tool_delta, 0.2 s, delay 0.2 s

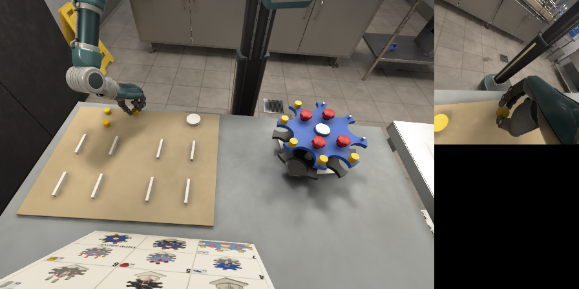R -283 569 570, 1 100 0, 62 0 78, 16, tips 15 27 125, 24 57 126, 6 60 125, -10 40 66, -21 39 60. Base. Camera 611, 3 81 59, 100 -4 0

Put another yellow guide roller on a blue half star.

R426549462500500500484t501517495i498491497m499493497r500500495l501501496 B500500500
